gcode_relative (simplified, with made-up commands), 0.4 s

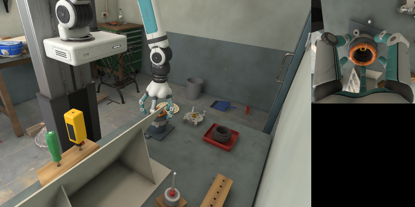R 468 55 946, 0 0 -100, 78 -63 0, 95, tips 0 -56 147, 52 -17 146, 33 45 147, -33 45 146, -53 -17 146. Base. Camera 852 -571 1408, -46 73 -50, 83 55 4

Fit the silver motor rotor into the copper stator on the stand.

G91 G1 X23.2 Y1.0 Z45.2 A0.0 B0.0 C0.0 S70.4
M100 (thumb) 0.0 12.7 0.0
M100 (index) -12.5 3.7 0.2
M100 (middle) -7.9 -11.0 -0.1
M100 (ring) 7.5 -11.0 0.0
M100 (little) 12.4 3.5 0.2
